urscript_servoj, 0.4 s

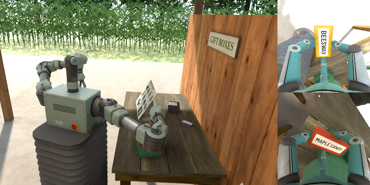R joints 94 124 -96 141 132 -105 23, 140 -434 142, 0 22 -98, 89 44 10, 66, tips 0 -44 147, 34 20 146, -35 19 147. L joints 107 46 -78 121 -125 138 45, 401 221 315, 7 9 -99, 94 34 10, 50, tips 0 32 146, 28 -16 147, -31 -17 146. Torso joints 384. Base. Camera -910 -689 904, 89 28 -36, 32 -95 5
servoj([1.6422, 2.1590, -1.6682, 2.4544, 2.3006, -1.8278, 0.3985]) # right
rq_move(137) # right
set_thumb([0.000, -0.044, 0.147]) # right
set_index([0.034, 0.020, 0.146]) # right
set_middle([-0.035, 0.019, 0.147]) # right
servoj([1.8617, 0.7961, -1.3683, 2.1085, -2.1900, 2.4096, 0.7887]) # left
rq_move(165) # left
set_thumb([0.000, 0.032, 0.146]) # left
set_index([0.028, -0.016, 0.147]) # left
set_middle([-0.031, -0.017, 0.146]) # left
set_torso([0.384])
set_base([0.000, 0.000, 0.0000])

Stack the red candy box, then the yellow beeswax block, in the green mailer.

servoj([1.6645, 1.7625, -1.7616, 2.4446, 2.0524, -1.7186, 0.7325]) # right
rq_move(163) # right
set_thumb([0.000, -0.036, 0.145]) # right
set_index([0.022, 0.014, 0.143]) # right
set_middle([-0.023, 0.013, 0.144]) # right
servoj([1.8584, 0.7979, -1.3661, 2.1144, -2.1904, 2.4085, 0.7934]) # left
rq_move(192) # left
set_thumb([0.000, 0.022, 0.143]) # left
set_index([0.018, -0.005, 0.142]) # left
set_middle([-0.027, -0.013, 0.144]) # left
set_torso([0.386])
set_base([0.000, 0.000, -0.0002])
